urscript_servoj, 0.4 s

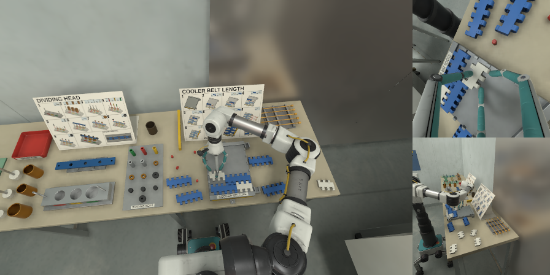R joints 79 36 -85 94 -82 101 -121, 411 -92 42, -37 -1 -93, 93 1 -37, 46, tips 0 -30 200, 25 15 199, -25 15 199. Torso joints 367. Base. Head -6 60. Camera 69 -13 995, 49 -5 -87, -10 -99 0
servoj([1.3852, 0.6304, -1.4815, 1.6422, -1.4313, 1.7568, -2.1181])
rq_move(188)
set_thumb([0.000, -0.030, 0.200])
set_index([0.025, 0.015, 0.199])
set_middle([-0.025, 0.015, 0.199])
set_torso([0.367])
set_base([0.000, 0.000, 0.0000])
set_head([-0.1003, 1.0504])

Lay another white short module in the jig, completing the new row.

servoj([1.3900, 0.6450, -1.4951, 1.6799, -1.4215, 1.7407, -2.0955])
rq_move(187)
set_index([0.026, 0.015, 0.199])
set_middle([-0.026, 0.015, 0.199])
